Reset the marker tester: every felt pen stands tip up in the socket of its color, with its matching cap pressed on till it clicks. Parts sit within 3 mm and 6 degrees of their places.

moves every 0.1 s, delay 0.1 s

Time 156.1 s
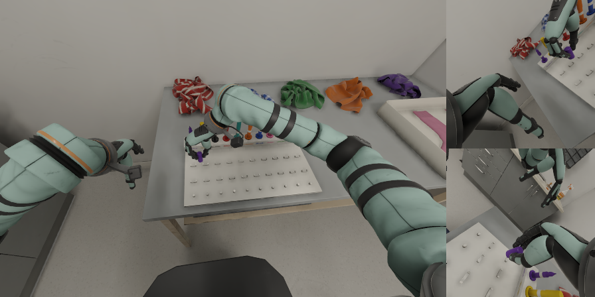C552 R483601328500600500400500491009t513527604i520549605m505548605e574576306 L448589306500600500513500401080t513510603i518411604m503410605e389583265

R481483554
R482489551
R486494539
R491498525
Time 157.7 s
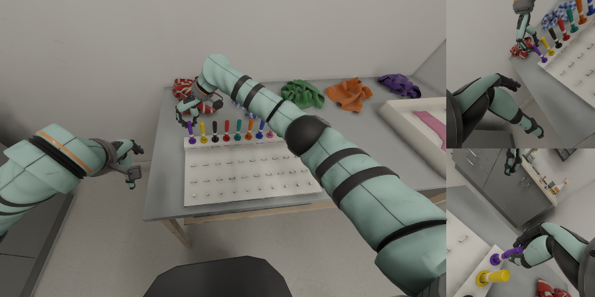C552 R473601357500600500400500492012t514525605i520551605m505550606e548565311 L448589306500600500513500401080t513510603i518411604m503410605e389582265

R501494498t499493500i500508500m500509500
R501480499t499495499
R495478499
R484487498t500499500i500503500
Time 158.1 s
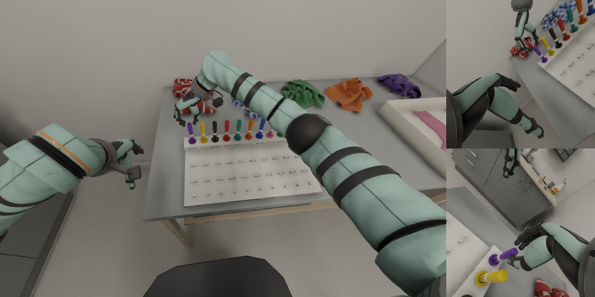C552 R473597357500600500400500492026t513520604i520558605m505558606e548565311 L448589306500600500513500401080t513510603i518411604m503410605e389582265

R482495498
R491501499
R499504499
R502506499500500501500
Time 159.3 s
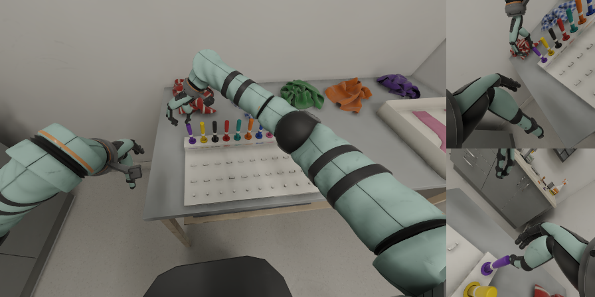C552 R467598357500600500400500492023t513524603i520560605m505559606e541562311 L448590307500600500513500401080t513510603i518411604m503410605e389583266

R502503500t499483502i500506500m501506499
R503493501t499475501i500511500m501511499
R503487499t499477500
R504486493500501501500t500491499m500506500
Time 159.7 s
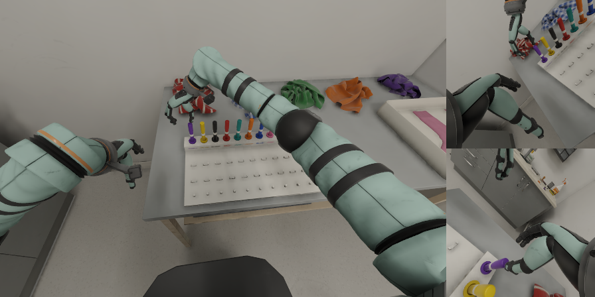C552 R468596357500600500400500492049t512506605i520567605m506567605e541561310 L448589306500600499513499401080t513510603i518411604m503410605e389583265

R511489485t501504500
R521491478500502501500t501508500
R533493473500504501500
R544495468500505500500
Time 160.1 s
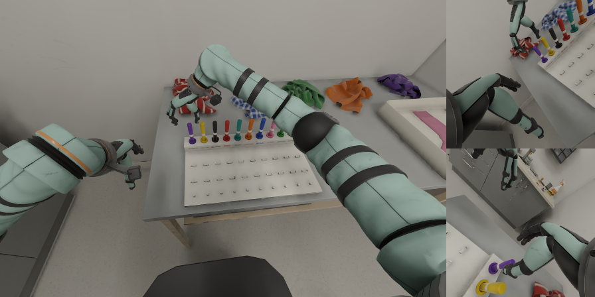C552 R474592350499600501400499495052t513506604i520571605m506570605e552564312 L448589306500600500513500401080t513510603i518411604m503410605e389582265

R551495464499505500500t500502500
R554496463498504500500
R555497463498504499500
R555497463499505499500
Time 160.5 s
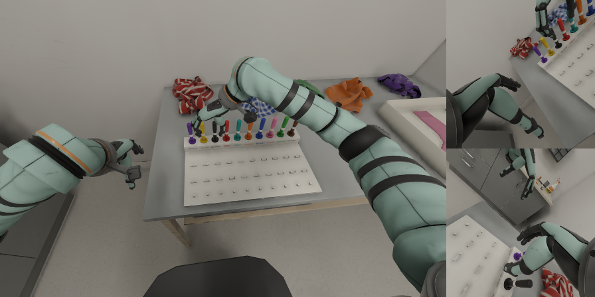C552 R495591335499600501400499502050t513508604i520571605m506570605e578569308 L447589306500600500513500401080t513510603i518411604m503410605e389582265

R555498463499505499500
R555499463498504499500
R555499464498504500500
R555499464498505500500
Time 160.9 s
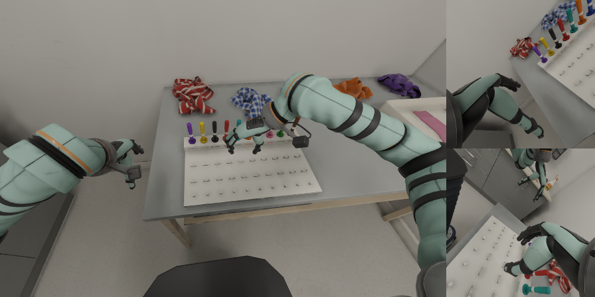C552 R519590319499600501400499510050t513508604i520571605m506570605e604567295 L447589306500600500513500401080t513510603i518411604m503410605e389583265

R551499466499505499500e545482449
R544499471499504499500
R533499479
R521499486499501499500
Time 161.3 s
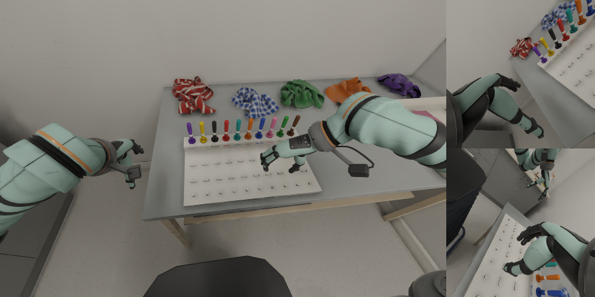C552 R539590306499600501401499517050t513508604i520571605m506570605e625559273 L447589306500600500513500401080t513510603i518411604m503410605e388583265

R512499493499501499500
hold
R501498499
hold
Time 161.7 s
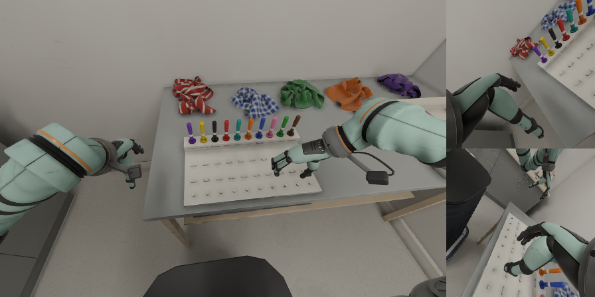C552 R544590303500600500402499517050t513508604i520571605m506570605e629554264 L447589306500600500513500401080t513510603i518411604m503410605e389583265

hold
hold
hold
hold
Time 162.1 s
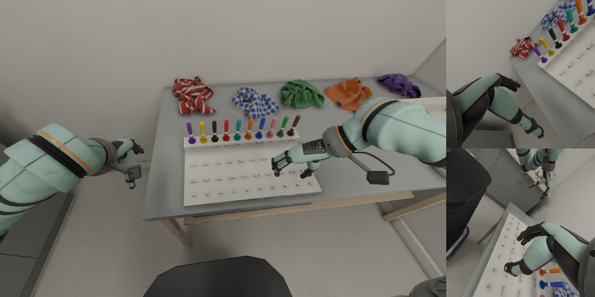C552 R544590303500600500402500517050t513508604i520571605m506570605e629553264 L447589306500600500513500401080t513510603i518411604m503410605e388583265

hold
hold
hold
hold
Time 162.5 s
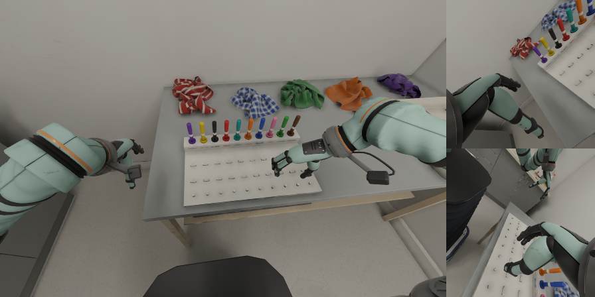C552 R544590303500600500402500517050t513508604i520571605m506570605e629553264 L447589306500600500513500401080t513510603i518411604m503410605e388583265

done
